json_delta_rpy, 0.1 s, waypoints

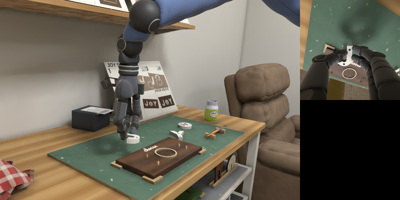R 766 152 82, 1 0 -100, 37 -93 1, 11, tips 0 -19 176, 15 15 178, -15 15 178. Base. Camera 238 724 345, 60 -78 -20, -79 -62 5

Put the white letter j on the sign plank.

{"arm": {"position": {"x": -32.5, "y": 3.8, "z": -2.2}, "rotation": {"roll": -0.1, "pitch": 0.7, "yaw": -6.8}, "grip": 0.00, "thumb": {"thumb_x": 0.0, "thumb_y": 12.0, "thumb_z": -4.7}, "index": {"index_x": 0.0, "index_y": -10.3, "index_z": -4.3}, "middle": {"middle_x": 0.0, "middle_y": -10.4, "middle_z": -4.3}}, "base": {"forward": 0.0, "left": 0.6, "turn_left": 0.0}}
